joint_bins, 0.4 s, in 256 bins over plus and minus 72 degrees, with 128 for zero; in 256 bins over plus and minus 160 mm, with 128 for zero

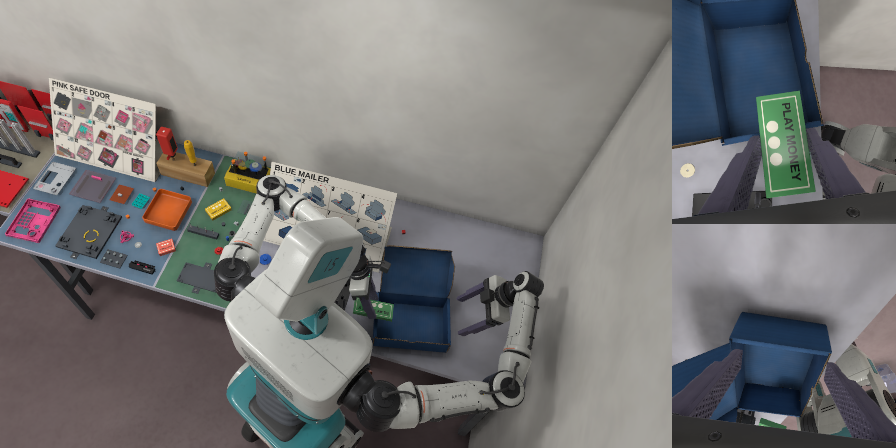R joints 77 42 -74 67 107 -99 79, 495 -234 134, -30 40 -87, -80 -60 0, 100. L joints 82 30 -87 124 -99 72 38, 337 -13 136, 3 -36 -93, -83 -53 18, 55. Torso joints 378. Base. Camera -284 -373 1696, 41 34 -84, 66 -75 2

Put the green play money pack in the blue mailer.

128 128 128 128 128 128 128 199 129 95 122 98 112 127 137 89 128 128 128 128
